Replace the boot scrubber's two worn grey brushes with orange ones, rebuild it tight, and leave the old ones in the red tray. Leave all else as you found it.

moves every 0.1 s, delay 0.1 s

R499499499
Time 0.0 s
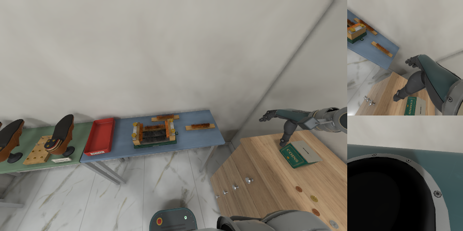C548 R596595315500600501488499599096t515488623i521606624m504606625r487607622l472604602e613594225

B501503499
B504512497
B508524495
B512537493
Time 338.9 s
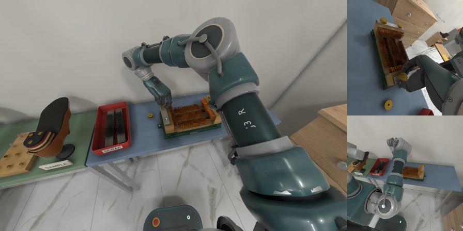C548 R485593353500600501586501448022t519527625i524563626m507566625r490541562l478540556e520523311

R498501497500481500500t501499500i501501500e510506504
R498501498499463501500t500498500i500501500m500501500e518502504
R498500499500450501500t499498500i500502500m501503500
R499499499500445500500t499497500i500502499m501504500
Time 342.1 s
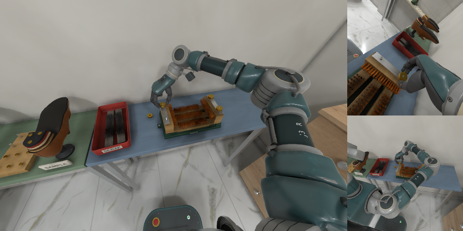C548 R484593353500600501408500461026t516526624i523567625m506566625r490540566l478539560e569547314

R500499499500515500500t500506499i500498500m500497499r500500499l501500499e511494495
R499500499500527500500t501512497i500495499m499495498r500500497l501500497
R500499498500538500500t501510498i500497499m500496498
R499499498500543500500t502510498i499496499m500495498r500500497l501500497e521477486
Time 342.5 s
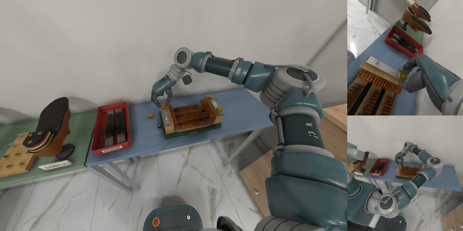C548 R485593353500600501401500488023t513527624i524565625m506566625r490540564l479539558e573544312

R499499499500544500500t504512497i499495498m500493497r500500497l501500497
R499499500500542500500t504514496i499494498m499490496r500500497e504461488
R499500500500539500500t506516495i498494498m499488496r500500497l500500498
R499499498500538500500t507518494i498491497r500500497l500500498
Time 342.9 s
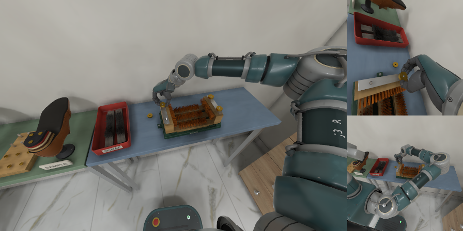C548 R485593353500600500411500546021t512529623i524565625m506565624r491540560l480539555e579533307

R499500497500538500500e490484499
R498500498500542500500t510518494r499501498l500501498e490504507
R499499499500546500500t514517495m499489496
R499499499500549500500
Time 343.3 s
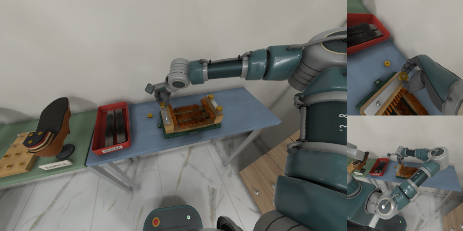C548 R485594353499600500449500586018t506531622i525565624m506564625r490540558l479540552e576525306

R496499497500551499500t517516495i497489497m500494497r500502499l500501499
R494499496500552499500t509518495i498489498m500494498e453491513
R493498497500550500500e452493511
R493498498500533500500t509514497i499490498m500498500r500502499l500501500
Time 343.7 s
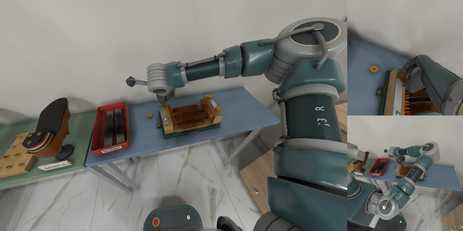C548 R485594353499600501518500598010t506535622i523564625m506557622r490542556l478541551e561523311

R494499498499514499500t513507499i499494498m500499500
Rt515503501i499497499m500500501
Rt516500501i500498499m500501500
Rt512499501i500499499m500501500
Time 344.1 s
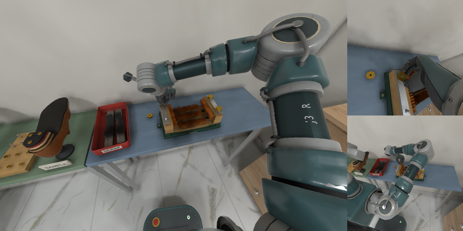C548 R485594353500600501538500593011t503535622i523563625m506558624r490543556l478542551e553522312

R494499498500498500500t504501500i500499500m500499500
R494499499500495500500t498502499i500499500m500499500
R495499499499493500500t499501499i499500500m500500499
R495500498499493500500t500500499i500501500m500501499
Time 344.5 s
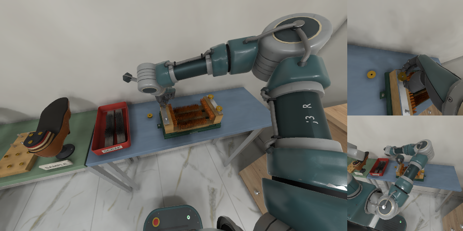C548 R485593353500600501534499594014t502533622i524565625m506560624r490543556l478542551e554522312

Rt502499500i500502500m500501499
R497498498t503495501i500505500m500504500r500499501l500500501
R497489498t509489503i500508500m501510501r500498503l501498503
R496477499499502500500t514488503i500506500m501511501r500496505l501497504
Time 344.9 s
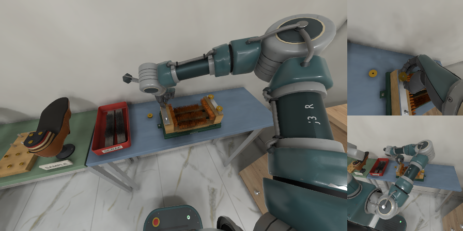C548 R485593353500600501529500596022t502529622i524569625m506565624r490543556l478542552e556522312

R490463501499514500500t512491502i500502500r500498506l501497504e482483496
R482456503500528500500t505498501m500502501l500500505e459480497
R471460505500542499500m500499501r500500502e437487499
R466474506499550499500r500500502l500501503e424500500
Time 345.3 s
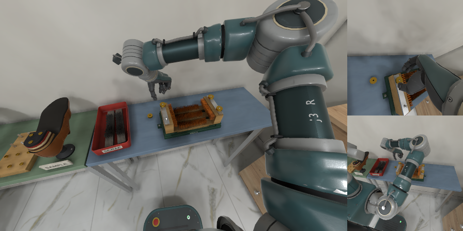C548 R479578354499600501554500584038t515520625i524572625m507574625r490540563l478539557e548516311

R467502505500548500500t500501500m500499500r500500502e428522505
R473529504501541500500r500500502e443547511
R482552503500530500500r500500502e463565515
R489563502500520500500e476564512
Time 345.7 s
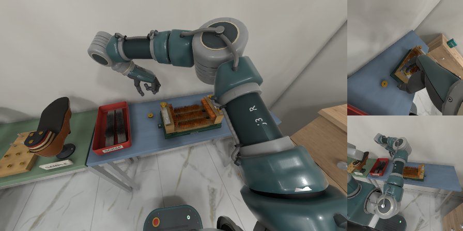C548 R468582356499600500594501535037t515521625i524572625m507573625r490540565l478539559e521523312

R495565500500511500500e487557508
R497561499501505500500e492546504
R498547498501502500500e496533501
R499531498e496525501
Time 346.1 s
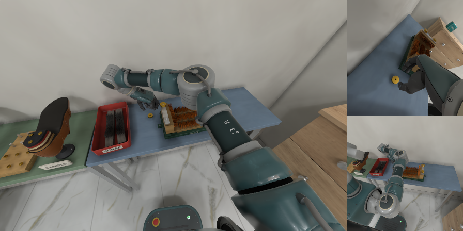C548 R465608357499600500598501521037t515521625i524572625m507573625r490540566l478539560e514547316

R500515499
hold
hold
hold
R500486499
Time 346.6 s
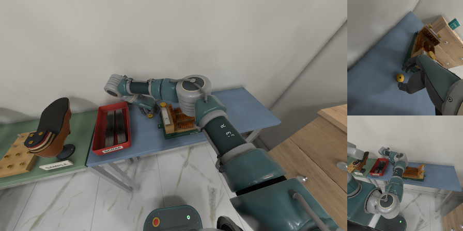C548 R465614357499600501598501521037t515521625i524572625m507573625r490540566l478539560e514554316

R500471499
R500457499e499475499
R500451499e498465496
R500454499e496463494
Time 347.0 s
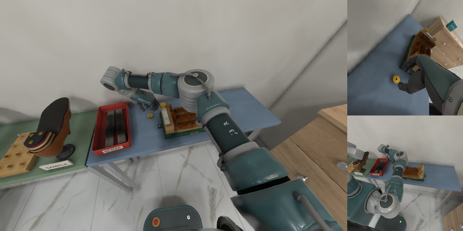C548 R465604357499600501598501521037t515521625i524572625m507573625r490540566l478540560e514548316

R500463499e494470494
R500480499e496484496
hold
hold
